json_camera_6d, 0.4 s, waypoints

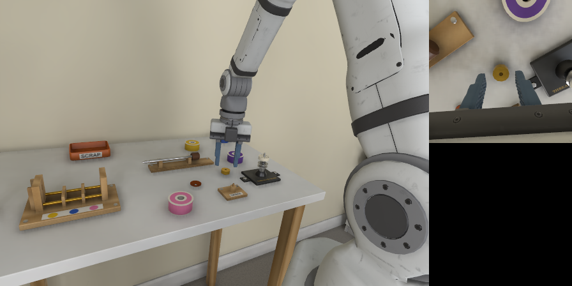R 35 54 700, -9 94 34, 100 8 4, 42. Base. Camera 324, 9 -94 -34
{"arm": {"position": [0.035, 0.054, 0.700], "rotation": [-0.005, -0.342, 0.940, 0.996, 0.084, 0.036], "gripper": 0.042}, "base": [0.000, 0.000, 0.000]}

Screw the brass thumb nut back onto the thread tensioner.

{"arm": {"position": [0.033, 0.077, 0.707], "rotation": [-0.004, -0.342, 0.940, 0.996, 0.085, 0.035], "gripper": 0.039}, "base": [0.000, 0.000, 0.000]}
